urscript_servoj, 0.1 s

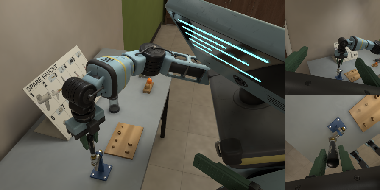R joints 123 2 -92 65 -78 94 97, 539 24 221, 0 0 -100, -56 -83 0, 29. L joints 69 66 39 134 -72 85 18, 284 326 537, 80 -60 -7, -60 -79 -14, 110. Torso joints 452. Base. Camera 309 472 795, 10 -78 -62, -99 -14 1
servoj([2.1543, 0.0391, -1.6001, 1.1319, -1.3621, 1.6457, 1.6898]) # right
rq_move(189) # right
servoj([1.2117, 1.1436, 0.6725, 2.3382, -1.2645, 1.4831, 0.3190]) # left
rq_move(0) # left
set_torso([0.452])
set_base([0.000, 0.000, 0.0000])

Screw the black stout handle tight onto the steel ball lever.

servoj([2.1393, 0.0387, -1.5744, 1.1317, -1.3872, 1.6630, 1.2135]) # right
